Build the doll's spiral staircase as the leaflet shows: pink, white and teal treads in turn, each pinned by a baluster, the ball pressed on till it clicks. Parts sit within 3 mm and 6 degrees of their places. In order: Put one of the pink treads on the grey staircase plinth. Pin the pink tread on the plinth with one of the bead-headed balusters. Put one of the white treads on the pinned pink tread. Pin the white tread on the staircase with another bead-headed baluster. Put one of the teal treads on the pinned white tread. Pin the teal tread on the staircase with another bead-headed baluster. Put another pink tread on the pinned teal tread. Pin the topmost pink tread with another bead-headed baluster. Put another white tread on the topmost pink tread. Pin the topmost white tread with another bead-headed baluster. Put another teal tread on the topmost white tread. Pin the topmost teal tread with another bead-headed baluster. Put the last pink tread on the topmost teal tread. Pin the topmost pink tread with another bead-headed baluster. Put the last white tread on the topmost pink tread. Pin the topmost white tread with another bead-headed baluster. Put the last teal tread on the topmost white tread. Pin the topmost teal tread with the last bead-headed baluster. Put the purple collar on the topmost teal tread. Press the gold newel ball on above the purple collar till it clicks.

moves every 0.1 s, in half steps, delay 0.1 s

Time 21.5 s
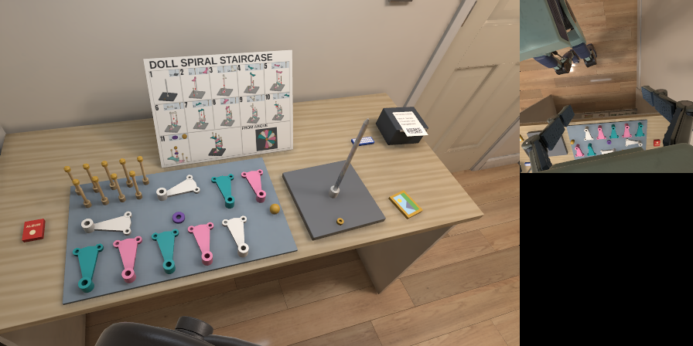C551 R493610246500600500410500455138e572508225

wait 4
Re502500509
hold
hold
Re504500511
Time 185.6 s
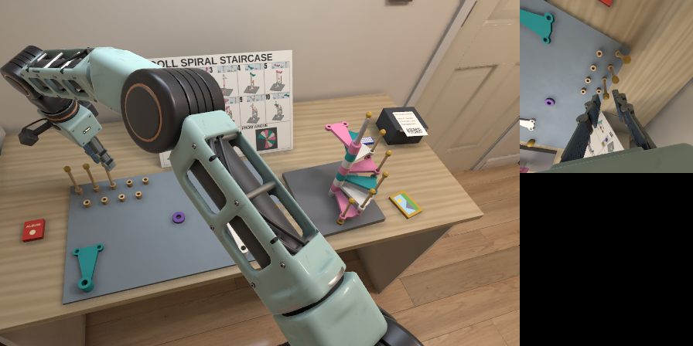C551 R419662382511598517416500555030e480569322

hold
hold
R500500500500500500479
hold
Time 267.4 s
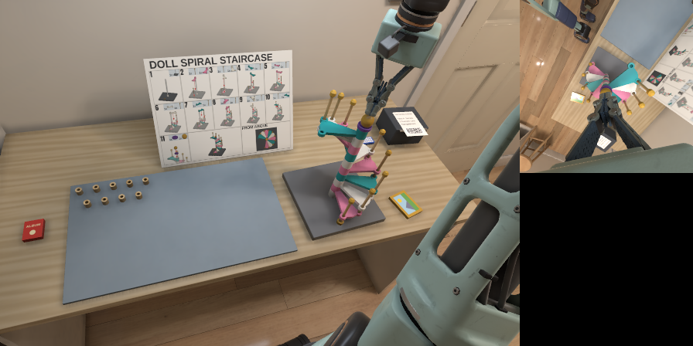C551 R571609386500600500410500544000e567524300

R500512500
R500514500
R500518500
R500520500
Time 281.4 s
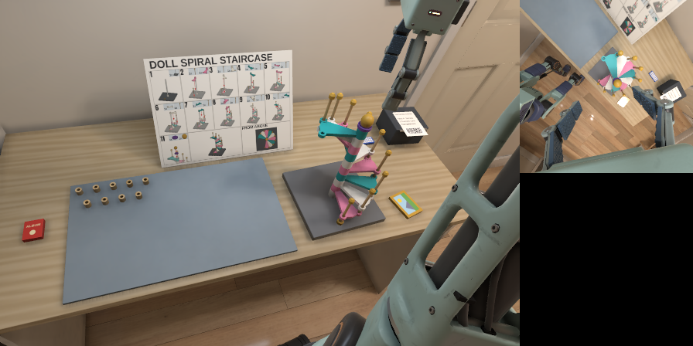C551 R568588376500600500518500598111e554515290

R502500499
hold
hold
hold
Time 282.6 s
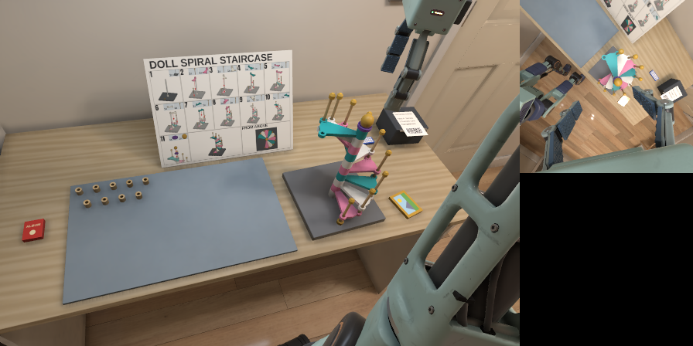C551 R568588376500600500518500598111e554515290

done
